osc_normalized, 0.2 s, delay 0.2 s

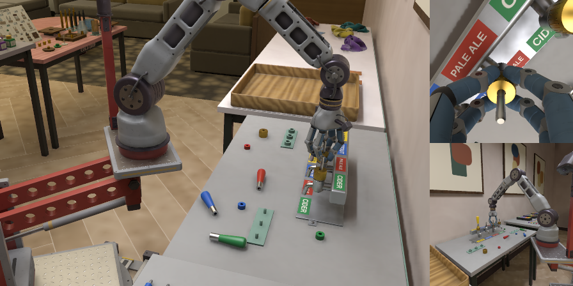R 781 -319 123, 0 0 -100, -99 -11 0, 2, tips 20 -9 145, 18 10 145, -18 11 145, -18 -10 145. Base. Camera 130 -1254 700, 29 85 -45, 95 -31 2

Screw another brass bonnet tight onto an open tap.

[0.000, 0.000, 0.000, 0.000, 0.000, 0.014, 0.93, 0.003, -0.028, 0.013, 0.000, 0.054, 0.022, 0.000, 0.050, 0.019, 0.000, -0.053, 0.022, 0.000, 0.000, 0.000]
